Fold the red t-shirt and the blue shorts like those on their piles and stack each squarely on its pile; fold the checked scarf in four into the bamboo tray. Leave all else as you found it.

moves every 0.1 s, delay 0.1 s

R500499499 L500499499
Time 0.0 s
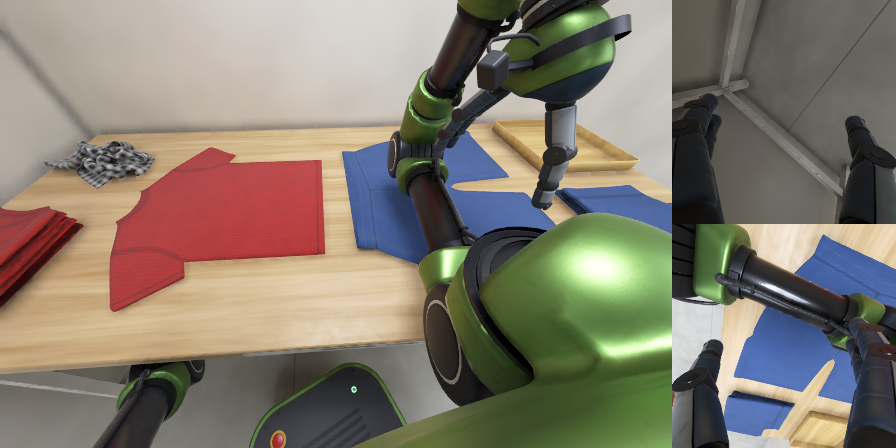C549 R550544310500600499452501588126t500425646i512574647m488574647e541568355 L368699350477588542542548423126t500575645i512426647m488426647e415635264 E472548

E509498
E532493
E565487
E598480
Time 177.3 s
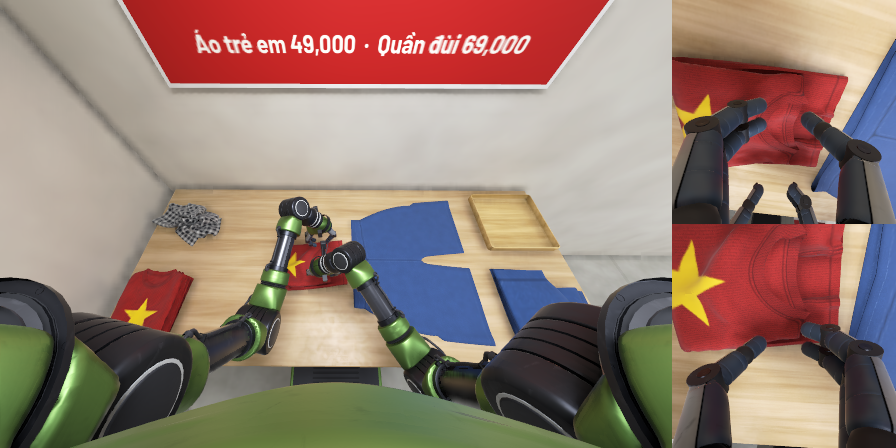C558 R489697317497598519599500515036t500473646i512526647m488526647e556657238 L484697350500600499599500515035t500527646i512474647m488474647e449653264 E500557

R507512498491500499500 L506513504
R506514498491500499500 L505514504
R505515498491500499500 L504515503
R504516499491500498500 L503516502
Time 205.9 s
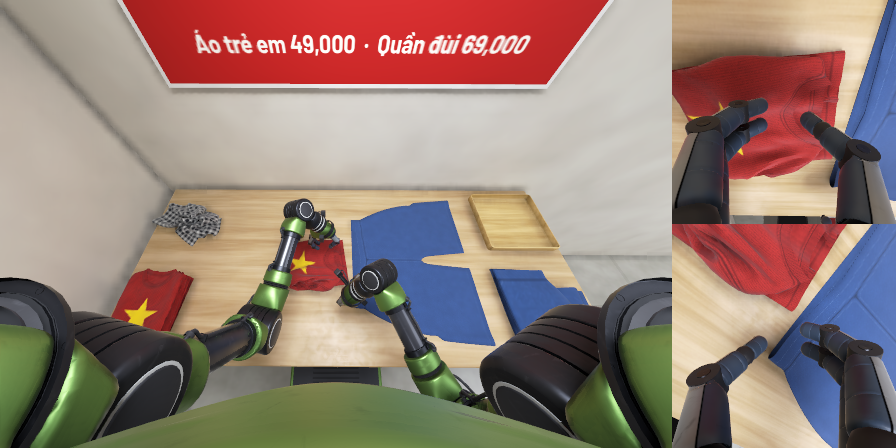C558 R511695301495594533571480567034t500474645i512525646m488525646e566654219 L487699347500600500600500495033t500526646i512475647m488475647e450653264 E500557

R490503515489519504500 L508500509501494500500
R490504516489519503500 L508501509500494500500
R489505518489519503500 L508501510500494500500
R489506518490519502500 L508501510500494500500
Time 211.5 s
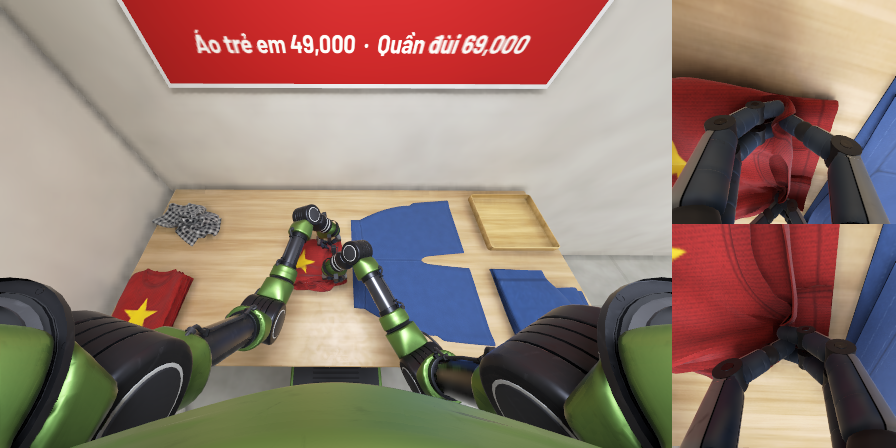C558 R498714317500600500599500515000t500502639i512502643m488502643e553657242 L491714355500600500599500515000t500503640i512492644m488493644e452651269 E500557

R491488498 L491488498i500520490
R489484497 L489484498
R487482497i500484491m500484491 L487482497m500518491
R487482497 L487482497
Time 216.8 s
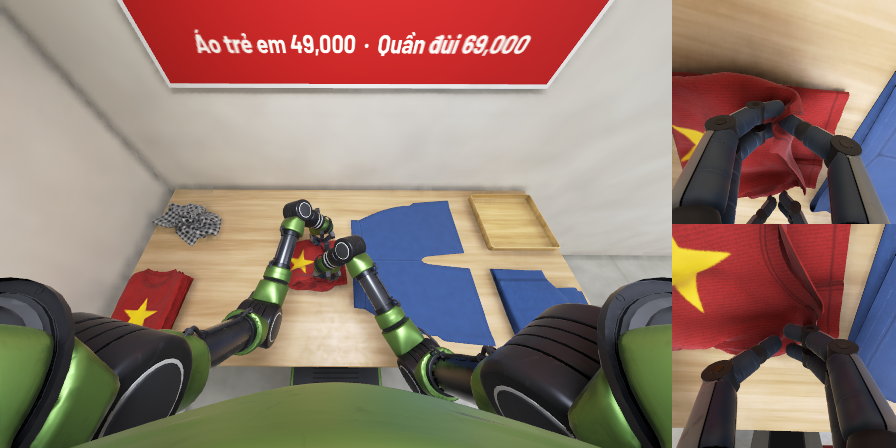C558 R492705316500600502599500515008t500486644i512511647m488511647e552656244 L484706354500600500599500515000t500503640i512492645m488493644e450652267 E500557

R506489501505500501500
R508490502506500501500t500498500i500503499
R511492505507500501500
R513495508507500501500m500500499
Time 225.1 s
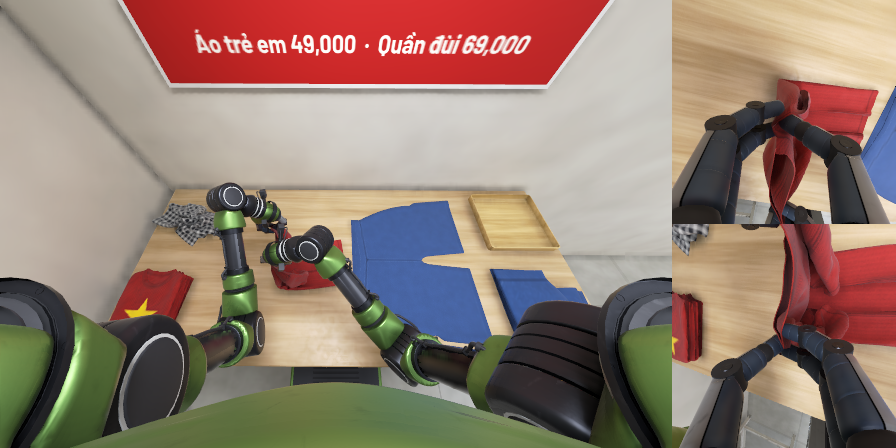C558 R451667315466592522593529522000t500494646i512505647m488503647e543655251 L444668347498599517599500515000t500503640i512492645m488494644e441654260 E500557

hold
R501499499
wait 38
R502499499 L501499499
L502499499 B500501500
R504499499 L504499499 B500503500
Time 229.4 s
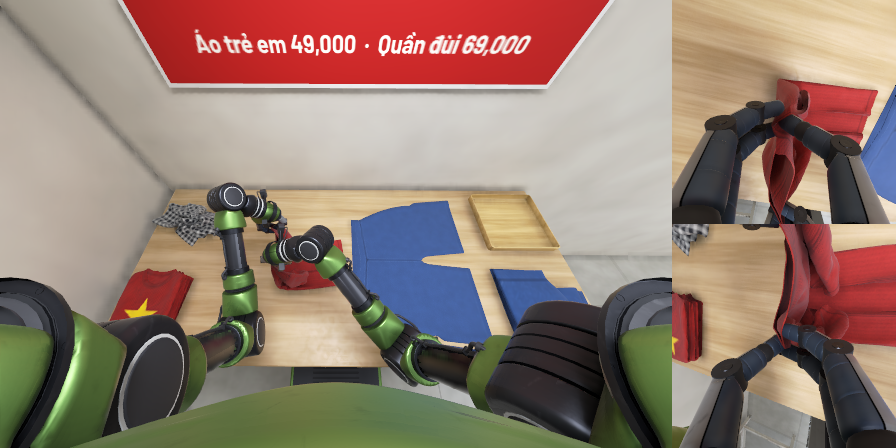C558 R451667315466592522593529522000t500494645i512505647m488503647e543655251 L444668347498598517599500515000t500503640i512492645m488494644e441654260 E500557

R505500499 L505499499 B500504500
R506500499 L506499499 B500505500
R508500499 L508499499 B500507500
R510499499 L510499499 B500508500
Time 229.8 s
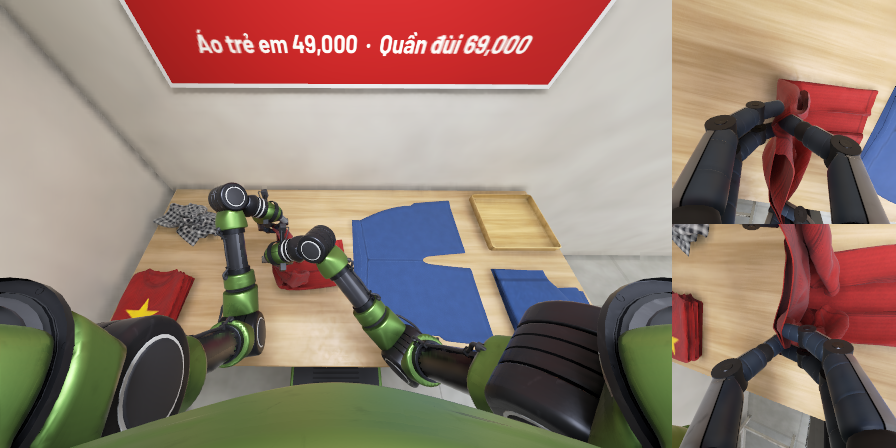C558 R453667315466592522593529522000t500494645i512505647m488503647e544655251 L446668347498599517599500515000t500503640i512492645m488494644e441654260 E500557

R511500499 L511499499 B500509500
R513500499 L513499499 B500510500
R515500499 L514499499 B500511500
R516499499 L515499499 B500511500
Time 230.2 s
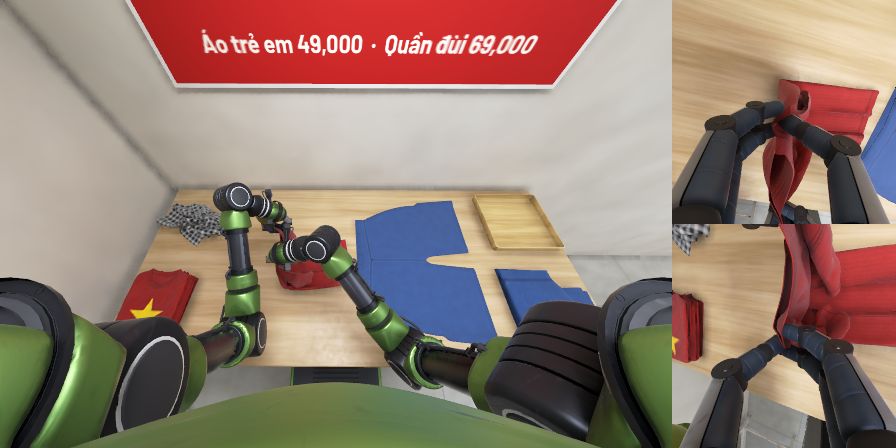C558 R456667315466591522593529522000t500494645i512505647m488503647e545656249 L449668347497599517599500515000t500503640i512492645m488494644e442654260 E500557

R517499500 L517499499 B500512500
R518499500 L518499499 B499514500
R519500499 L520500499 B499515500
R519500499 L519500499 B500515500
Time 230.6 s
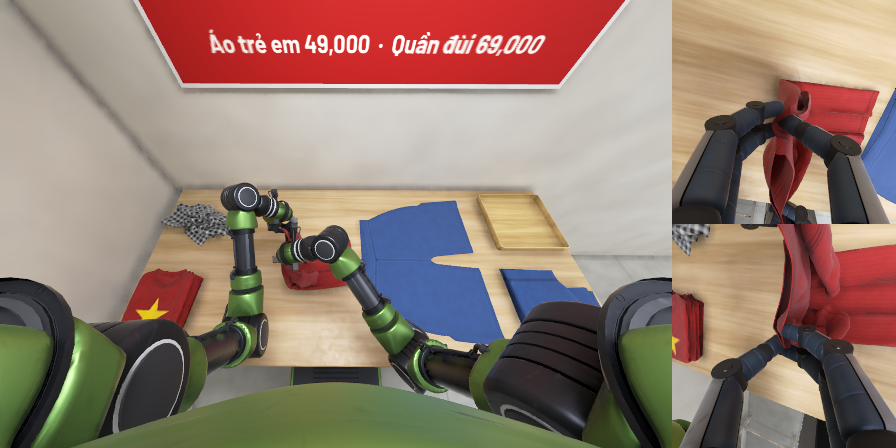C558 R461667315466591521593530522000t500494645i512505647m488503647e547656247 L454668347497599517599500515000t500503640i512492645m488494644e443654259 E500557

R520499499 L520500499 B500515500
R522500500 L522499500 B500516500
R523500500 L523499500 B500516500
R523499499 L523499499 B500516500
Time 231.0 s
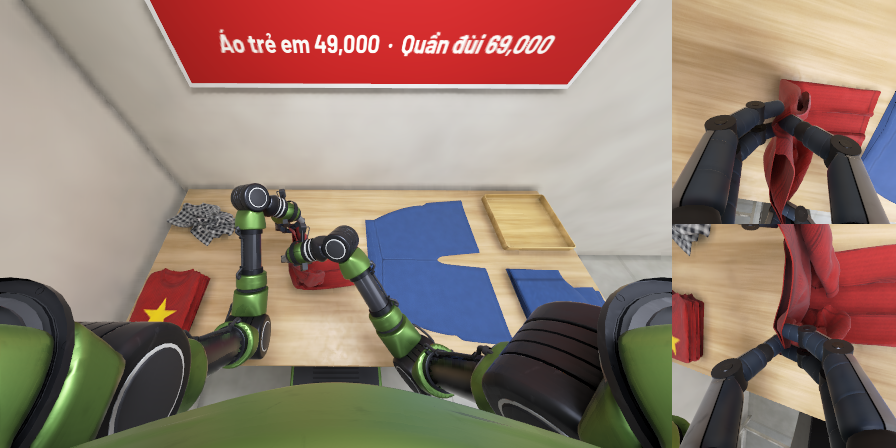C558 R467667315466591522593530522000t500494645i512505647m488503647e551656245 L460668347497599517599500515000t500503640i512492645m488494644e445654260 E500557

R523499499 L523499499 B500517500
R523499499 L523499499 B500517500
R522500499 L522499499 B500517500
R522500499 L522499499 B499517500
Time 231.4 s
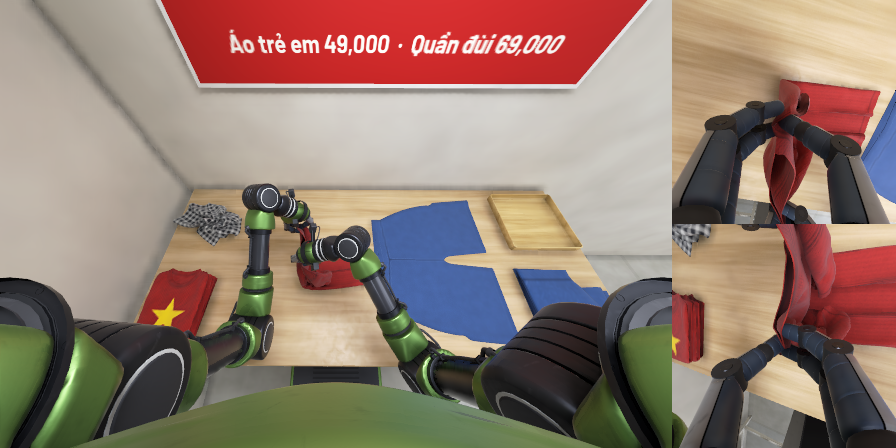C558 R474666316466591522593530522000t500494645i512505647m488503647e553657242 L467668348497599517599500515000t500503640i512492645m488494644e446654260 E500557

R523500499 L522499499 B499517500
R522499499 L522499499 B500516500
R522500499 L522499499 B500516500
R521500500 L522500500 B500515500
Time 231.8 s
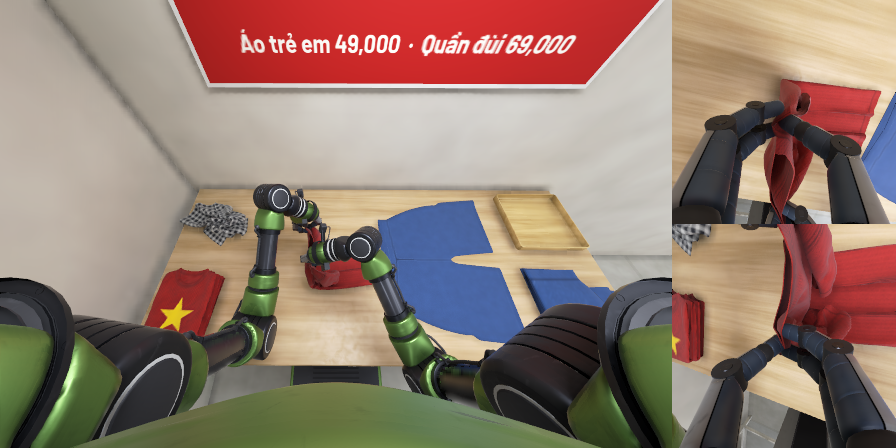C558 R482667316466591522593530522000t500494645i512505647m488503647e555657239 L474668348497599517599500515000t500503640i512492645m488494644e448654261 E500557

R520500500 L521500500 B500515500
R520499499 L520499499 B500514500
R519499499 L518499499 B500513500
R517499499 L517499499 B500512500
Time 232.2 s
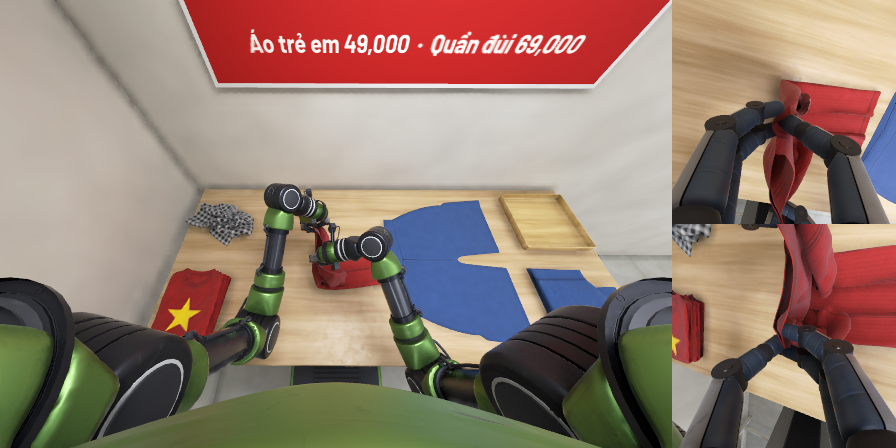C558 R488667316466591522593530522000t500494645i512505647m488503647e556657236 L481668348497599517599500515000t500503640i512492645m488494644e449654261 E500557

R516500499 L516499499 B500512500
R515500499 L515499499 B500511500
R513500499 L513499499 B500509500
R512499499 L512499499 B500508500
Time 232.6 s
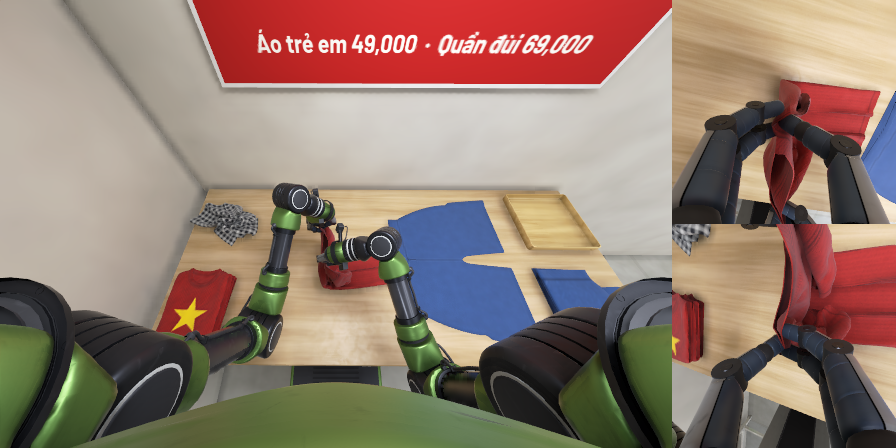C558 R493667316466591521593530522000t500494645i512505647m488503647e557657235 L486668348497598517599500515000t500503640i512492645m488494644e451653262 E500557

R511499499 L511499499 B500507500
R510500499 L509499499 B499506500
R507500499 L507499499 B499505500
R505500499 L506499499 B500504500
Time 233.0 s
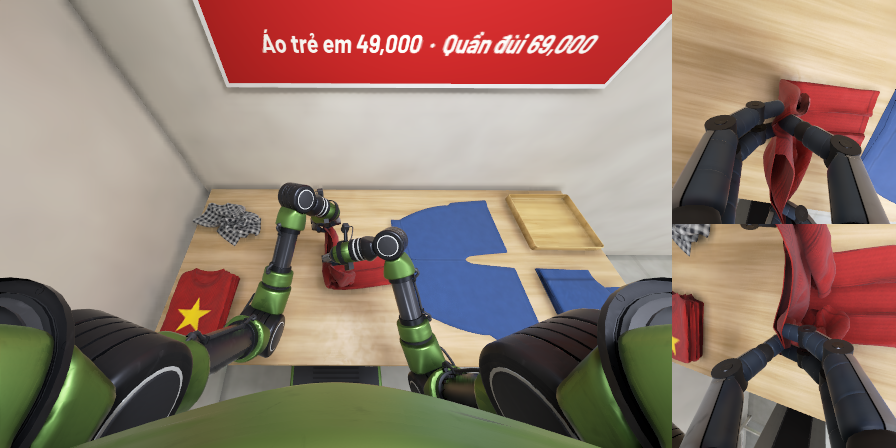C558 R497667316466591521593530522000t500494645i512505647m488503647e557656233 L490668348497599517599500515000t500503640i512492645m488494644e452653263 E500557

R504499499
L503500500
hold
hold
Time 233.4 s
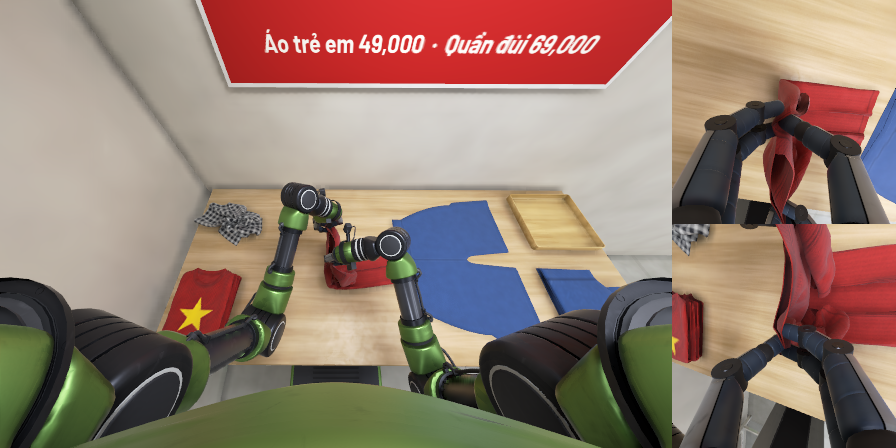C558 R498667316466591521593530522000t500494645i512505647m488503647e557656233 L491668348498599517599500515000t500503640i512492645m488494644e453653263 E500557

hold
hold
hold
hold
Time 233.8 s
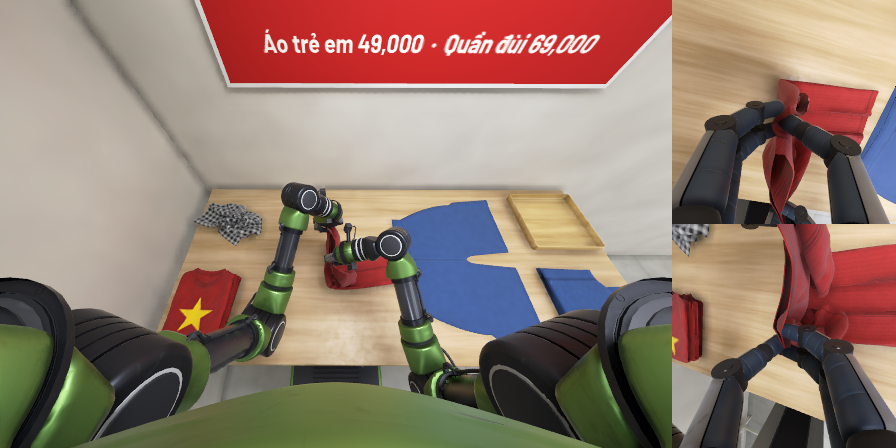C558 R498667316466591521593530522000t500494645i512505647m488503647e557656233 L491668348497598517599500515000t500503640i512492645m488494644e452653263 E500557

hold
hold
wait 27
R495502498 L496501498
R490504497500500499500 L492504498499500499500
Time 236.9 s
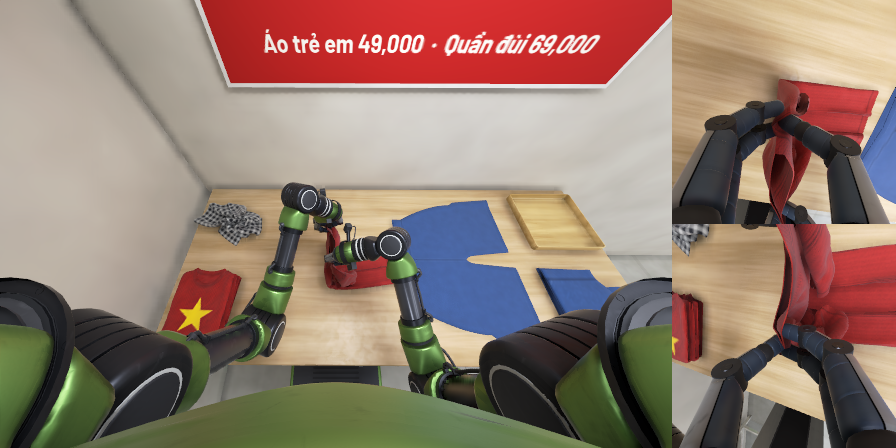C558 R498667316466591521593530522000t500494645i512505647m488503647e557656233 L491668348497598517599500515000t500503640i512491645m488494644e452653263 E500557

R482509496499500498500 L485508497499500498500
R475512496499501497500 L479512497498500497500
R468517495499501496500 L473516496498501496500
R463520494499501495500 L468519495497501495500
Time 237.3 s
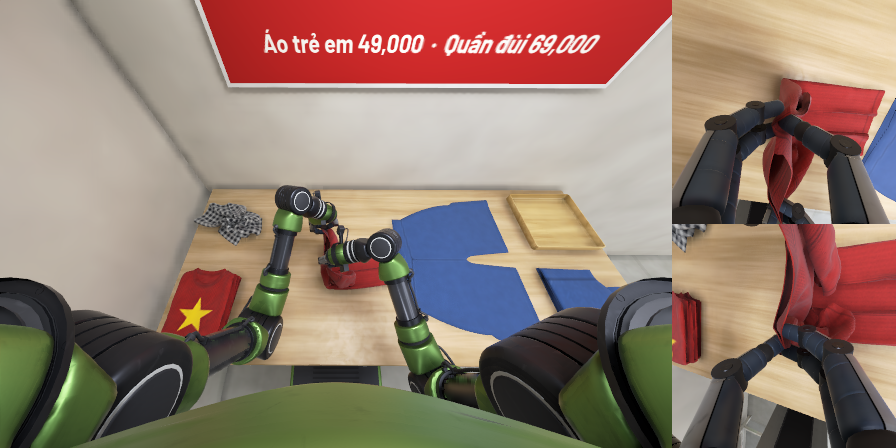C558 R493670315468592521594528521000t500494645i512505647m488503647e557656234 L487670348500599516599498515000t500503640i512491645m488494644e451653262 E500557

R461523493498501495500 L466521494497501495500
R461524493498501495500 L465522494497500495500
R461524494498501495500 L465524494497500495500
R462525494498501495500 L465525495497500495500
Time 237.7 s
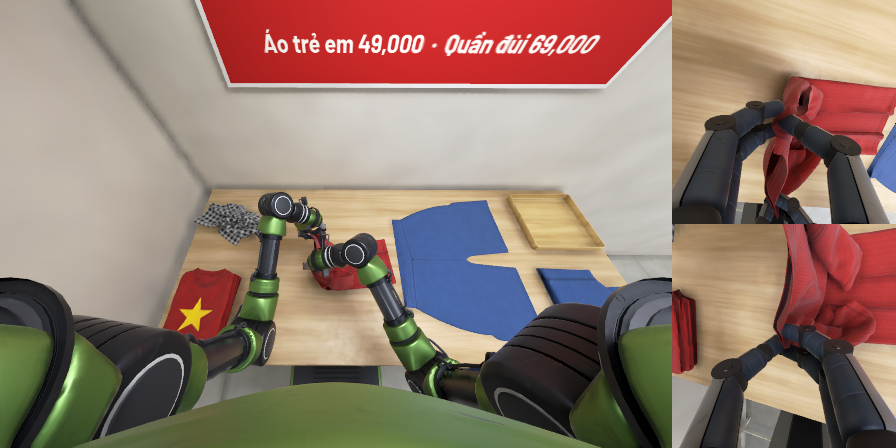C558 R481677313474595519596522520000t500494645i512505647m488503647e556657237 L476677346505599512599493514000t500503640i512491645m488494644e447655257 E500557

R462526494498501495500 L466526495496501495500
R463527494499501495500 L466527495497501494500
R464528494499501495500 L466528494497500494500
R465529494499501495500 L466529494497500493500
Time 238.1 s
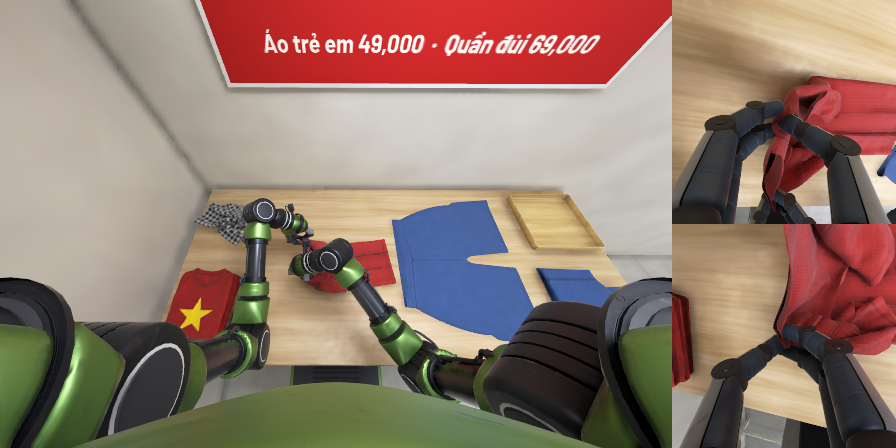C558 R469686312480596517597516518000t500494645i512505647m488503647e553657242 L465686345512599509598487514000t500503640i512491645m488494644e444655254 E500557

R466530494498501495500 L466531494498500493500
R467531494498501495500 L467532495498500493500
R467531494498501495500 L466532495498500494500
R467531494499501496500 L466532495498500494500
